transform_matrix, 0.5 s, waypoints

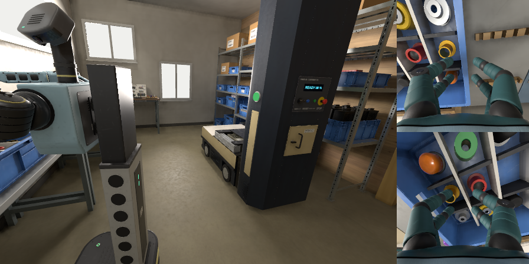R 520 -216 976, 0 1 -100, 18 98 1, 34, tips 18 -25 131, 19 25 131, -19 25 131, -19 -25 131. L 453 232 990, 0 0 -100, -10 99 0, 33, tips 19 25 131, 19 -24 131, -19 -25 131, -19 25 131. Base. Camera -350 679 1220, -11 -95 -30, -99 11 3
right matrix: -0.984 0.176 -0.003 0.520 0.176 0.984 0.006 -0.216 0.004 0.005 -1.000 0.976; gripper: 0.034; thumb: 0.018 -0.025 0.131; index: 0.019 0.025 0.131; middle: -0.019 0.025 0.131; ring: -0.019 -0.025 0.131
left matrix: -0.995 -0.100 0.001 0.453 -0.100 0.995 0.003 0.232 -0.001 0.003 -1.000 0.990; gripper: 0.033; thumb: 0.019 0.025 0.131; index: 0.019 -0.024 0.131; middle: -0.019 -0.025 0.131; ring: -0.019 0.025 0.131
base: 0.000 0.000 0.000

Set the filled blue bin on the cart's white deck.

right matrix: -0.982 -0.188 -0.002 0.573 -0.188 0.982 0.000 -0.327 0.002 0.000 -1.000 0.986; thumb: 0.019 -0.025 0.131
left matrix: -0.977 -0.212 0.001 0.452 -0.212 0.977 0.002 0.229 -0.001 0.002 -1.000 0.981; thumb: 0.019 0.024 0.131; index: 0.019 -0.025 0.131
